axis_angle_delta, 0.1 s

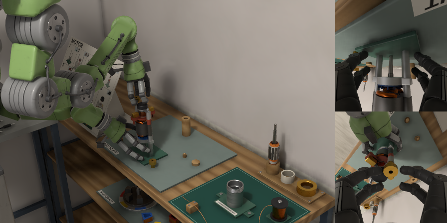R 453 -36 204, 12 -11 -99, 66 75 0, 31, tips 18 -23 131, 18 23 131, -18 24 131, -18 -23 131. L 429 -50 43, 66 -36 -66, 48 88 0, 92, tips 19 54 148, 18 -54 147, -18 -54 147, -18 54 147. Base. Camera -329 -1300 927, 51 73 -46, 81 -59 -5

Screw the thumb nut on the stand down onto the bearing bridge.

right position: 0.5 0.8 0.0; rotation: 0.00 0.00 1.00 27.5; gripper: 3.1; thumb: 0.0 0.0 0.0; index: 0.0 0.0 0.0; middle: 0.0 -0.1 -0.1; ring: 0.0 0.0 0.0
left position: -0.2 0.3 -1.4; rotation: 0.90 0.38 0.22 1.3; gripper: 10.9; thumb: 0.2 0.4 0.0; index: 0.0 -1.2 -0.1; middle: 0.0 -0.1 0.0; ring: 0.0 0.0 0.0
base: 0.0 0.0 0.0
